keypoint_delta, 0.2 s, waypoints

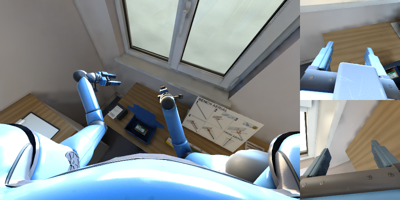R 103 579 443, 5 63 77, 30 73 -62, 94. L -251 540 535, 68 57 45, 55 0 -84, 74. Base. Camera 874, 0 83 55, 100 0 0

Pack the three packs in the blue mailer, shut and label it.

R516522518513492503531488509 L500500500 B500500500
